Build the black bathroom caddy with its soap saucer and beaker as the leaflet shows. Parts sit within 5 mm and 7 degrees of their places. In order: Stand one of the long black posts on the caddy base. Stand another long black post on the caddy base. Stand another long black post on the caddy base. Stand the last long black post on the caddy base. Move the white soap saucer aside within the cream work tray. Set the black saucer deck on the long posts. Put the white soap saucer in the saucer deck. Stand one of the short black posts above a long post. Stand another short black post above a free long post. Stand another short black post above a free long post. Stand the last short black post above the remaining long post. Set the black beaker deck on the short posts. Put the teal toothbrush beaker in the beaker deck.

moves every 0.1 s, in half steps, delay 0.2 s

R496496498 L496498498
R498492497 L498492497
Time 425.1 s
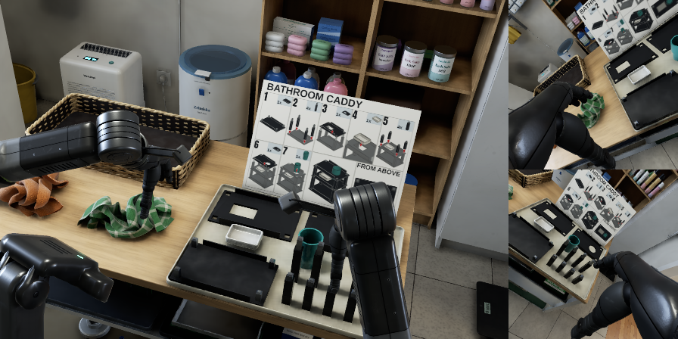C536 R547669421500600500524500597096t515488623i521606624m504606625r487607622l472604602e558685359 L465679471500600500477500403096t515512623i521394624m504394625r487393622l472396602e383657444

R496482495502500499500e499488496 L496482495502500499500e508502507
R495468494e500476493 L497468492e510496510
R494456492e500462493 L494456492e512484506
R495448494e498456497 L495448494e514476499
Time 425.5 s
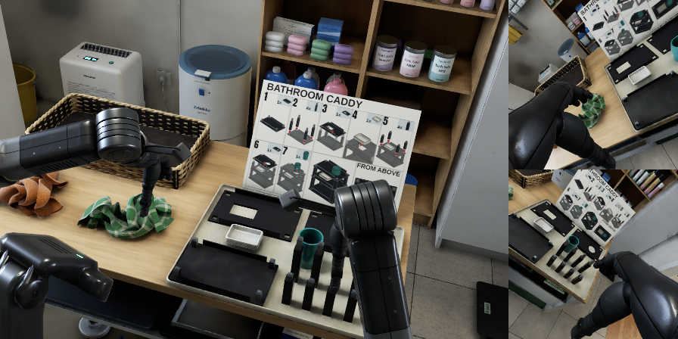C536 R547667421500600500524500597096t515488623i521606624m504606625r487607622l472604602e558684359 L465677471500600500477500403096t515512623i521394624m504394625r487393622l472396602e384657444

R496444495500500500500e496454505 L498444497e518474497
R497444500e496454505 L499446498e515470494
R498448501e496454501 L497448500e511468492
R497454500e498460497 L497456500e510470493
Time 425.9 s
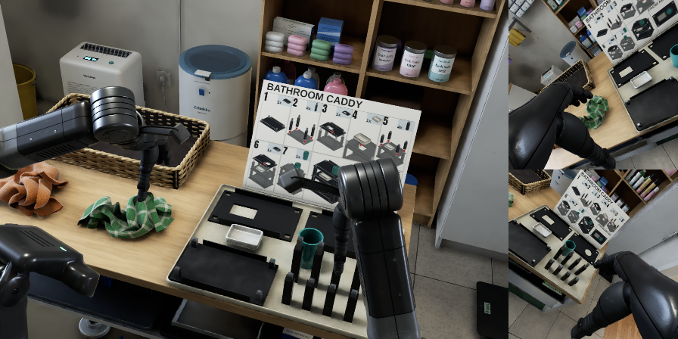C536 R547655420500600501524499597096t515488623i521606624m504606625r487607622l472604602e557672359 L464664469500600501476501403096t515512623i521394624m504394625r487393622l472396602e387651444

R496456498e499462498 L497456500e510468493
R499456498e498460497 L497456500e508466491
R499456498e498460497 L497458500e507466492
R497454500e497458500 L497456500e508466491
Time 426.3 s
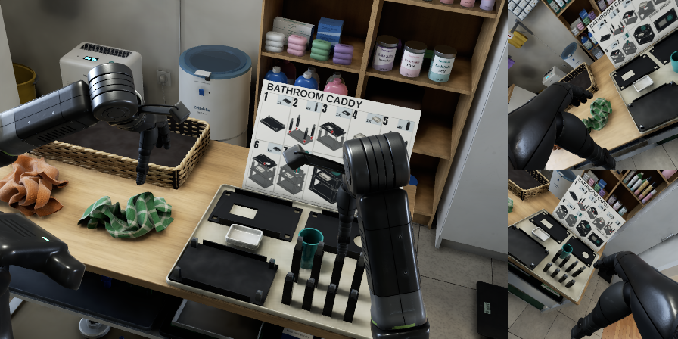C536 R547646420500600501524499597096t515488623i521606624m504606625r487607622l472604602e556663358 L464655470500600500477501403096t515512623i521394624m504394625r487393622l472396602e388644442

R496452501e497456500 L497452500e510466490
R496456501e496460498 L497456500e510468493
R497458500e498462497 L497460500e510470493
R498458501e497462500 L498460501e510470493
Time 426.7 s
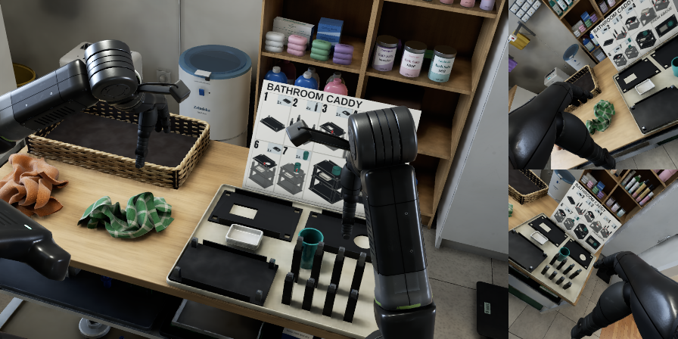C536 R547637420500600500524500597096t515488623i521606624m504606625r487607622l472604602e556654359 L464646470500600500477500403096t515512623i521394624m504394625r487393622l472396602e389637441

R498460501e499464498 L498460501e511470494
R497456500e497458500 L497456500e511468494
R497456500e497458500 L497458500e512470496
R496458501e499460498 L497460500e513474497
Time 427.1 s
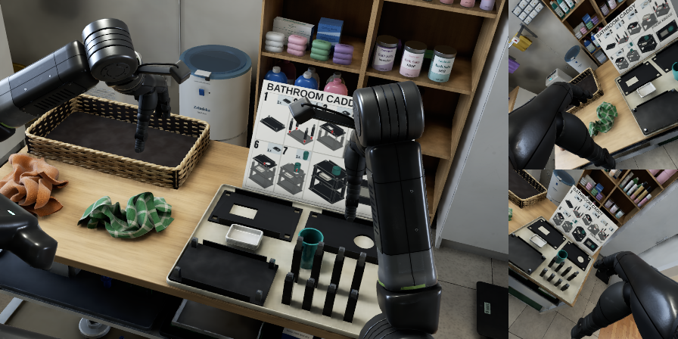C536 R547629421500600501524499597096t515488623i521606624m504606625r487607622l472604602e555646359 L465638470500600500476500403096t515512623i521394624m504394625r487393622l472396602e391631440

R497464502e501462494 L497466502e513478500
R498474501e501470492 L497476502500500500500e511488501
R498488501498500501500e502486496 L497488500e512502503
Le511508501
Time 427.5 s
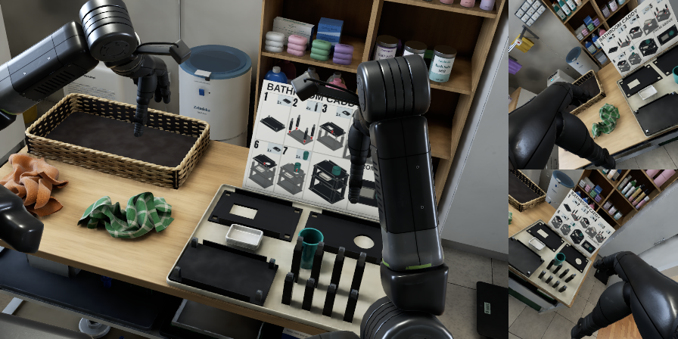C536 R547622421500600500524500597096t515488623i521606624m504606625r487607622l472604602e555638358 L465632471500600500477500403096t515512623i521394624m504394625r487393622l472396602e393627440

R497496500500500500500 L499496498
hold
hold
L495496496
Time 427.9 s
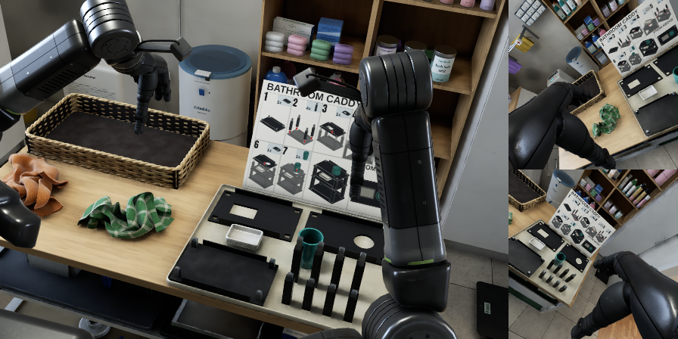C536 R548622422500600500524500597096t515488623i521606624m504606625r487607622l472604602e555638358 L465632471500600500477500403096t515512623i521394624m504394625r487393622l472396602e394628440

B501499500
B507492500
B516480500
R507500502 B525468500
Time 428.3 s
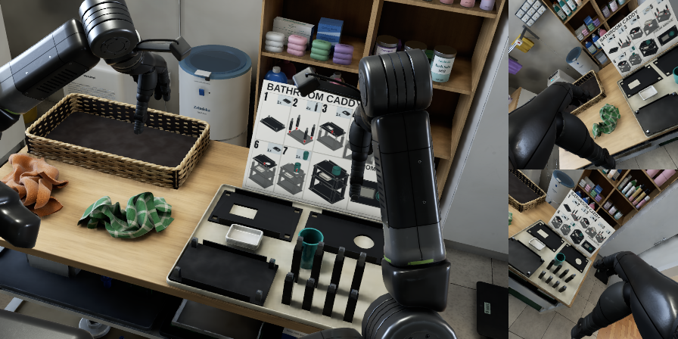C536 R548622422500600500524500597096t515488623i521606624m504606625r487607622l472604602e555638358 L465631471500600500477500403096t515512623i521394624m504394625r487393622l472396602e394628440

B531461500
B535457500
B535456500
B531461500
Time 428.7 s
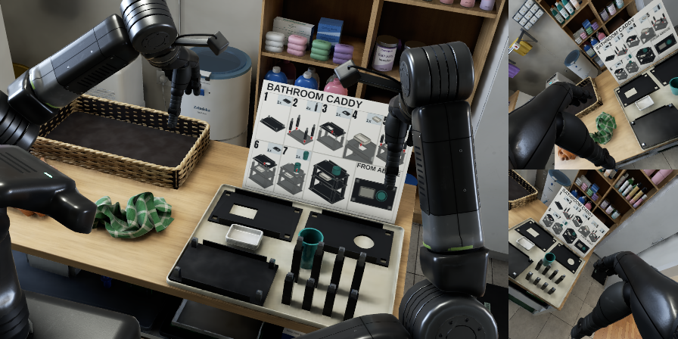C536 R564622429500600500524500597096t515488623i521606624m504606625r487607622l472604602e569638365 L482632478500600500477500403096t515512623i521394624m504394625r487393622l472396602e408628447

B525469500
B516481499
B506493499
hold
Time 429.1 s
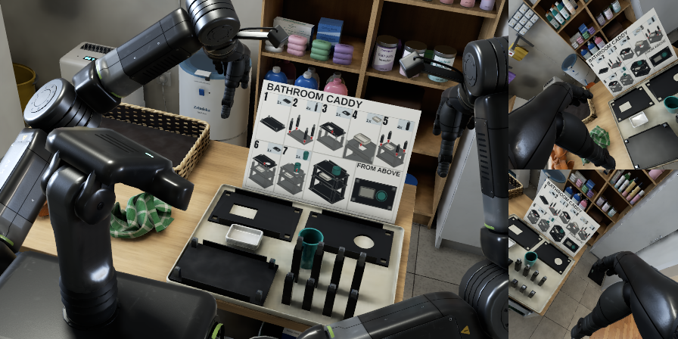C536 R584622439499600500524501597096t515488623i521606624m504606625r487607622l472604602e589638374 L502632488500600500477500403096t515512623i521394624m504394625r487393622l472396602e427628456

hold
hold
hold
hold
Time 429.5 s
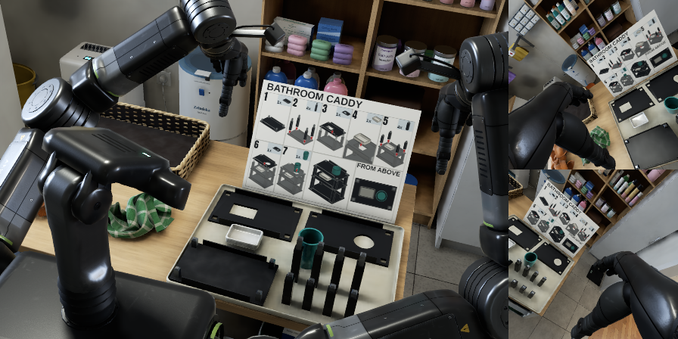C536 R582621437500600500524500597096t515488623i521606624m504606625r487607622l472604602e591638375 L499631487501600500476501403096t515512623i521394624m504394625r487393622l472396602e429628457

hold
hold
hold
hold
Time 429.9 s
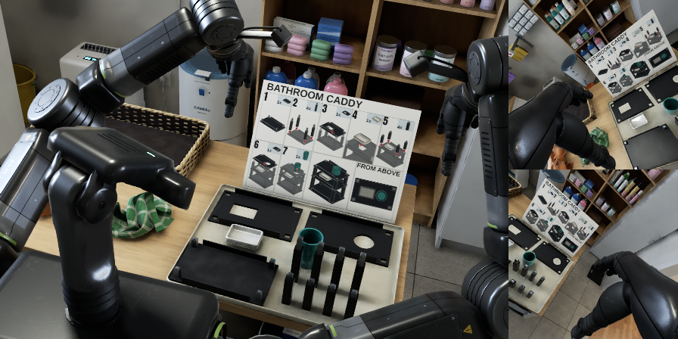C536 R585622438499600500524500597096t515488623i521606624m504606625r487607622l472604602e591638375 L502632488500600500476500403096t515512623i521394624m504394625r487393622l472396602e430628457

hold
hold
Ri499500500m500493500r500499500
Ri497500500m500467494r500480501l501492504
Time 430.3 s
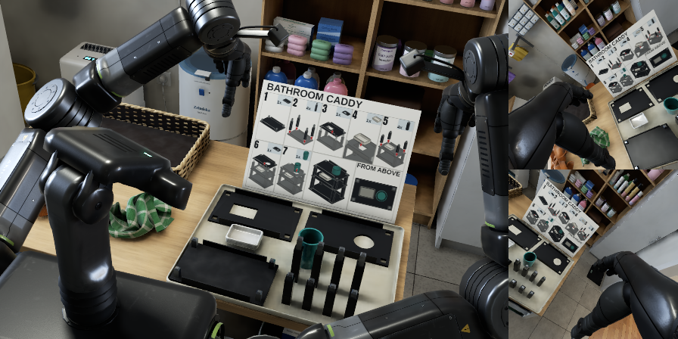C536 R584621438500600500524500597096t515488623i521606624m504606625r487607622l472604602e591638375 L501631488500600500476500403096t515512623i521394624m504394625r487393622l472396602e430628457

Ri495500500m501445473r501448487l503463506
Rm502451457r502438457l507439486
Ri497500500m502474462r502460448l506448460
Rr502488463l504475456
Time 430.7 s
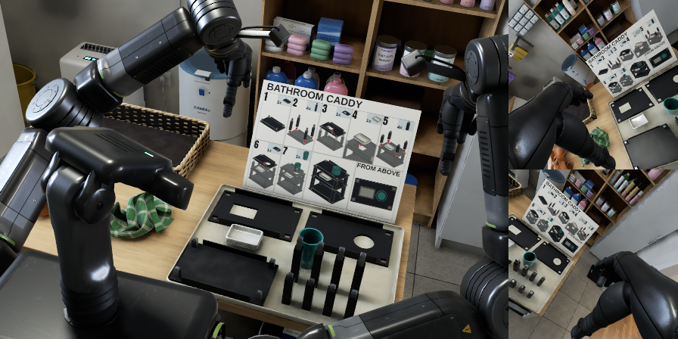C536 R584622438500600500524500597075t515488623i517604624m505551598r489552605l475563606e591638375 L501631488500600500476500403096t515512623i521394624m504394625r487393622l472396602e430628457

Rm500498493r501499488l500497472
Rm500500494r500500498l500500492
R497502500t500502501i500493502m500500496r500500497l500501496 L493496498
R493520508t500508501i500488501e505508484 L476492501e481492502
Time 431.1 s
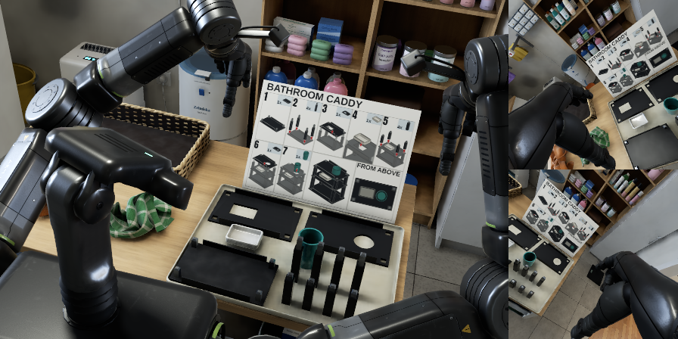C536 R584622438500600500524500597072t515488623i515605624m506544577r490540570l479538562e591638375 L501631488500600500476500403096t515512623i521394624m504394625r487393622l472396602e430628457

R489544516t500512501i500485501e510518477 L452484507e455482504
R485570527500502500500t500513501i500489500e513534475 L426476512e428468502
R482590536i500489500 L408470515e409460497
R483602541500504500500i500488500 L399468517e400458489
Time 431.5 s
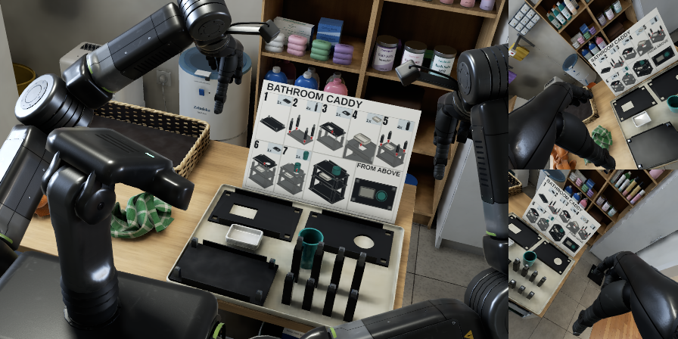C536 R583630442500600500524500597052t515499626i515589625m506544575r490540567l478539560e593641372 L493629489500600500476501403096t515512623i521394624m504394625r487393622l472396602e421625458

R485604542t500503498i500489500 L397466517e403458482
R485604542t500508499 L397468517e411472483
R483604541500502500500t500511500i500495500 L399468517e419478479
R483602541t500512500i500496500 L402470517e427486481
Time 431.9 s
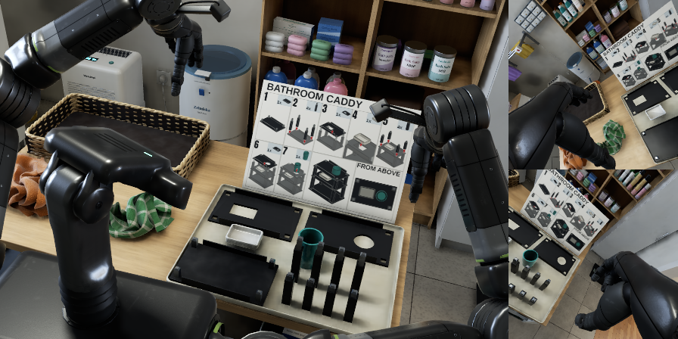C536 R580652451500600500526500597038t515507624i515576626m506544575r490540567l478539560e595650368 L473623493500600500476501403096t515512623i521394624m504394625r487393622l472396602e401617455

R483604541503504500500t500511500 L405470515
R483602541t500503500i500493499m500500499r500500499 L425476510
R485604542500502500500t501515497i502482495m500500497r500500497l501500498 L445482507
R485604542500502500500t500502500i500501500m500501500r500501500l501500500 L471490505
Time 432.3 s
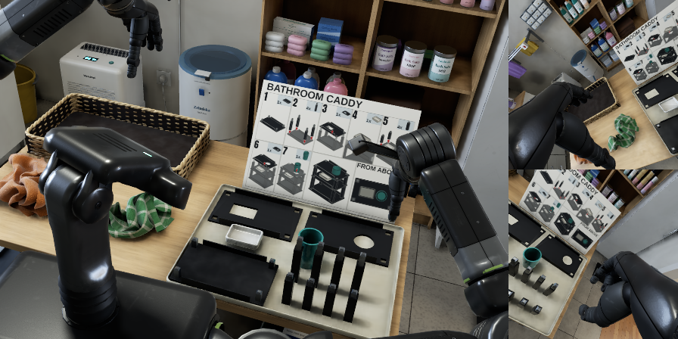C536 R577673459500600500528500596023t515519624i515571625m506543574r490540566l478539560e595655367 L455618496501600500476500403096t515512623i521394624m504394625r487393622l472396602e388616452

R485606542m500500501r500500501
R487598535502502499500l500500501 L497498500
R489592529
R491576517
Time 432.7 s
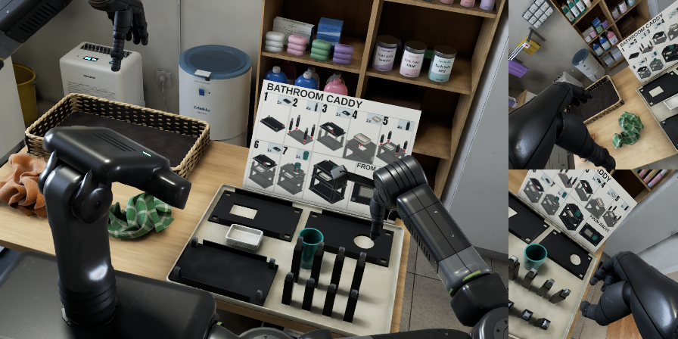C536 R574695468500600500529500596020t515522624i516571625m506544574r490540566l479539559e595661372 L452617497500600500476500403096t515512623i521394624m504394625r487393622l472396602e387616452

R494558505
R496528501
hold
R497498500
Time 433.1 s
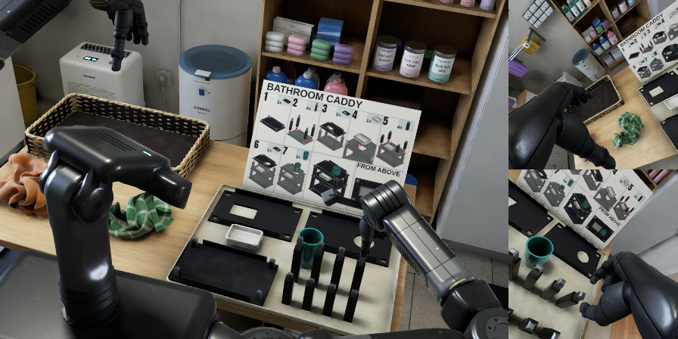C536 R573708470500600500530500596021t515521624i515572625m506544574r490540566l479539560e595664373 L452616497500600500476500403096t515512623i521394624m504394625r487393622l472396602e387616452

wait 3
R498496497
R496494495500502500500 L495496496
R496492498
R496494498
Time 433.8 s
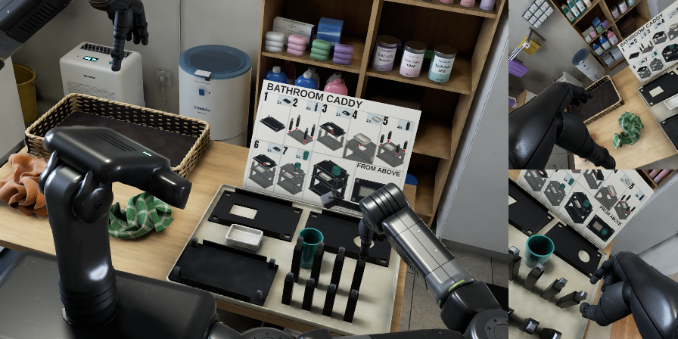C536 R573708470500600500529500596021t515521624i515572625m506544574r490540566l479539560e595664373 L452616497500600500476500403096t515512623i521394624m504394625r487393622l472396602e387616452

hold
hold
hold
R499516498500498500500
R497536500
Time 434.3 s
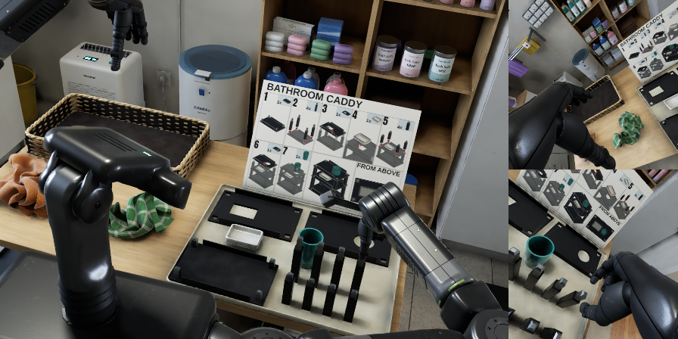C536 R573708470500600500530500595021t515521624i515572625m506544574r490540566l479539560e595664373 L451616497500600500476500403096t515512623i521394624m504394625r487393622l472396602e387616452

R497548500 L496498498
R497548500
R499546498
R499538498
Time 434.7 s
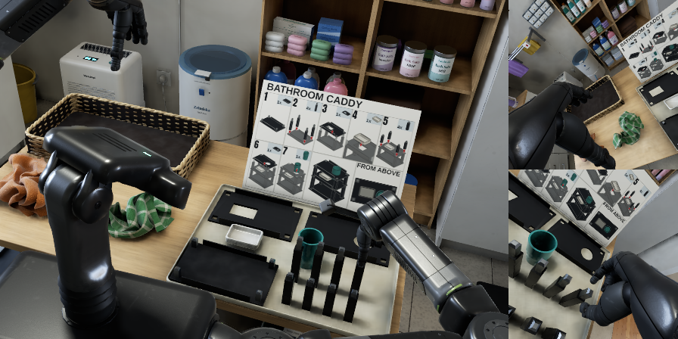C536 R573715470500600500530500596021t515521624i515572625m506544574r490540566l479539560e595667373 L451616497500600500476500403096t515512623i521394624m504394625r487393622l472396602e386616452

R496522498
R496506498
hold
hold
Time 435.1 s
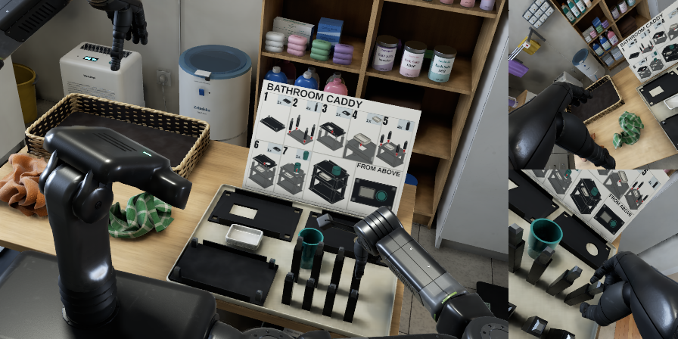C536 R573722470500600500530500596021t515521624i515572625m506544574r490540566l479539560e595668373 L451616497500600500476500403096t515512623i521394624m504394625r487393622l472396602e386616452

Rt500504500i500498500
Rt500506500i500495500
hold
Rt500505500i500495500
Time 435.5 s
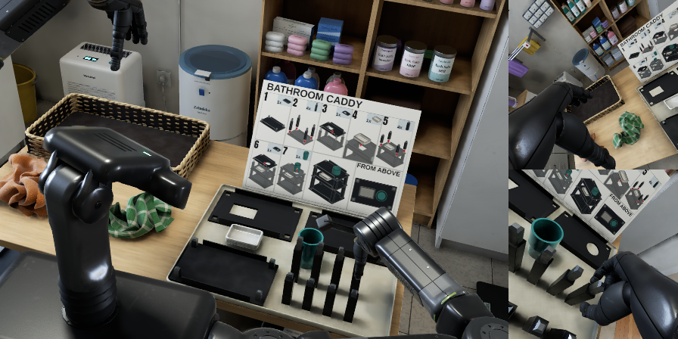C536 R573722470500600500529500596017t515525624i516570625m506543574r490540566l479539560e595668373 L451616497500600500476500403096t515512623i521394624m504394625r487393622l472396602e386616452

Rt500504500i500495500
Rt500504500i500495500
Rt500504500i500495500
Rt499504500i500495500
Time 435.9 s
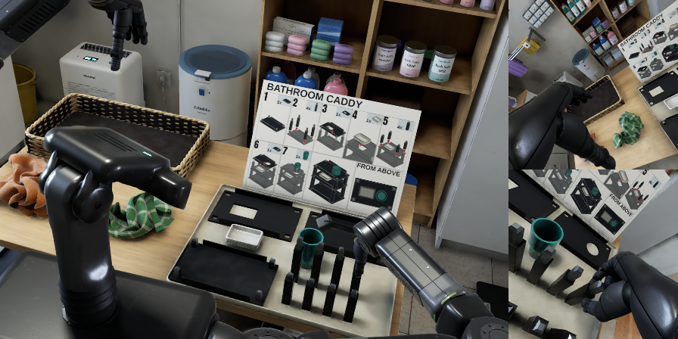C536 R573722470500600500530500596008t515530624i516564626m506543574r490540566l479539560e595668373 L451616497500600500476500403096t515512623i521394624m504394625r487393622l472396602e386616452

Rt500507498i501492498
Rt502523491i504477490m500500498r500500498l500500498
Rt505537481i507464480m500500497r500500497
Rt506541477i508461476m500500497r500500497l501500497
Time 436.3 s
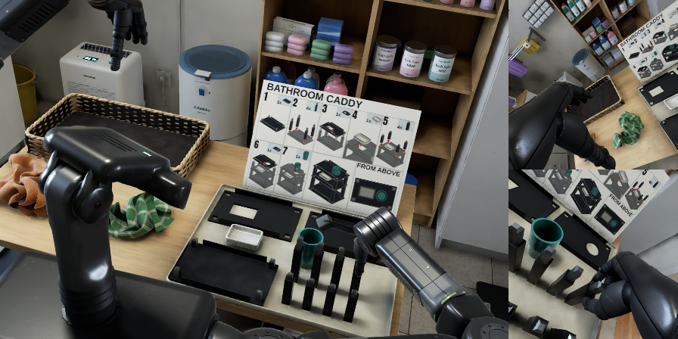C536 R573722470500600500530500596005t515532624i516561625m506543574r490540566l479539559e595668373 L451616497500600500476500403096t515512623i521394624m504394625r487393622l472396602e386616452

Rt506541477i508461476m500500497r500500497
Rt506540478m500500497r500500497l501501497
R499492498m500500497r500500497
R499474498i509459475m500500497r500500497l500500498
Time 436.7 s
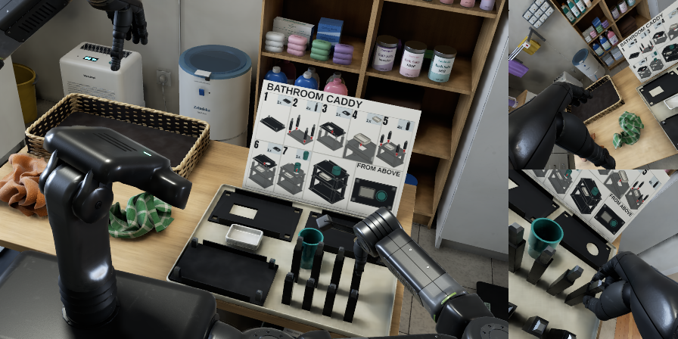C536 R573722470500600500530500596003t515534624i516561625m506544570r490540562l479539556e595668373 L451616497500600500476500403096t515512623i521394624m504394625r487393622l472396602e386616452

R499452498m500500497r500500497l500500498
R496424498
R496404498m500500497r499501498l500501498e501470502
R497392500
